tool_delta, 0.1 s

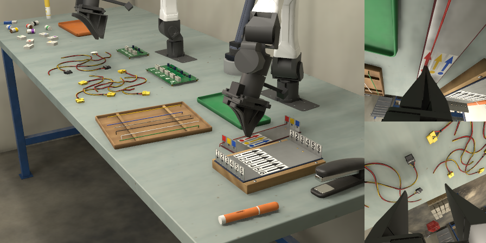R -300 464 1903, -16 93 -33, 36 -26 -90, 75. L 146 567 1275, -32 92 -21, 54 0 -84, 1. Camera 1406, -1 38 92, 100 3 0

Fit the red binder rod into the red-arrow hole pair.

R500500500 L499500499500502500499
